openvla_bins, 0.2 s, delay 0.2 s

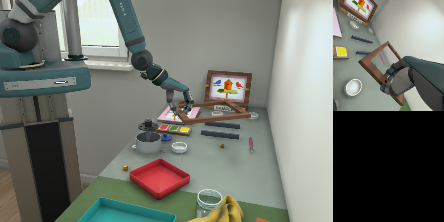R 53 1 982, 15 96 22, 97 -19 18, 18, tips 15 29 124, 23 62 125, 5 63 125. Base. Camera 507, 0 -94 -34

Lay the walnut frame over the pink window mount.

128 128 128 128 128 128 10 128 128 128 128 128 128 128 128 128 170 130 153
